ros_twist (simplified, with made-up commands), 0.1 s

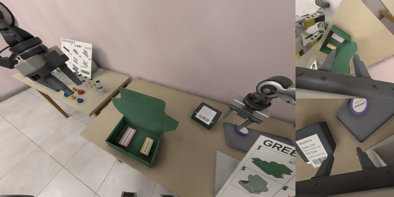R 389 -386 134, 0 1 -100, -75 -66 0, 59. L 383 284 320, 0 -35 -94, 100 1 0, 44. Base. Head 3 46. Camera 121 4 544, 70 4 -72, 5 -100 0

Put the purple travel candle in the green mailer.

right_twist: {linear: {x: 0.049, y: -0.226, z: -0.027}, angular: {x: -0.02, y: 0.02, z: -0.43}}
right_gripper: {position: 0.059}
left_twist: {linear: {x: 0.000, y: 0.000, z: 0.000}, angular: {x: 0.00, y: 0.00, z: 0.00}}
left_gripper: {position: 0.044}
cmd_vel: {linear: {x: 0.000, y: 0.000}, angular: {z: 0.00}}
head: {pan: 0.00, tilt: 0.00}
